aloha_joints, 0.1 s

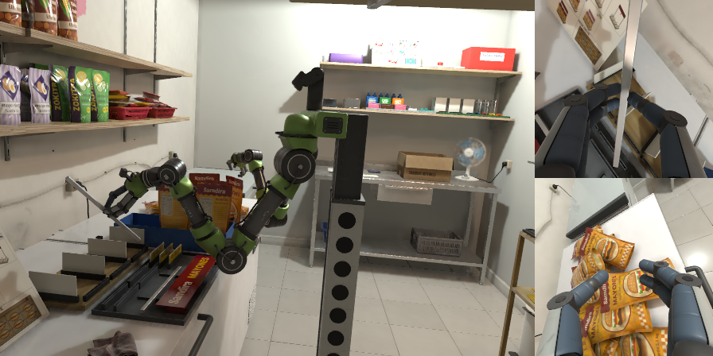R joints 50 20 127 12 -70 131, 451 -681 1104, 25 -74 -63, -90 6 -42, 42, tips 0 -30 146, 12 29 147, -12 29 147. L joints 20 27 125 26 -84 119, 647 401 1122, 63 40 -67, 70 -66 26, 6, tips 0 12 144, 12 -11 146, -12 -11 146. Torso joints 548. Base. Camera 14 1624 1477, 11 -98 -17, -99 -12 6
[0.352, 0.464, 2.178, 0.449, -1.472, 2.081, 0.05, 0.000, 0.012, 0.144, 0.012, -0.011, 0.146, -0.012, -0.011, 0.146, 0.864, 0.348, 2.214, 0.212, -1.213, 2.295, 0.33, 0.000, -0.030, 0.146, 0.012, 0.029, 0.147, -0.012, 0.029, 0.147, 0.548, 0.000, 0.000, 0.000]

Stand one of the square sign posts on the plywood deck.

[0.422, 0.470, 2.031, 0.713, -1.258, 1.656, 0.00, 0.000, -0.007, 0.134, 0.012, 0.005, 0.139, -0.012, 0.004, 0.139, 0.864, 0.348, 2.213, 0.212, -1.213, 2.295, 0.34, 0.000, -0.030, 0.146, 0.012, 0.029, 0.147, -0.012, 0.029, 0.146, 0.548, 0.000, 0.000, 0.000]
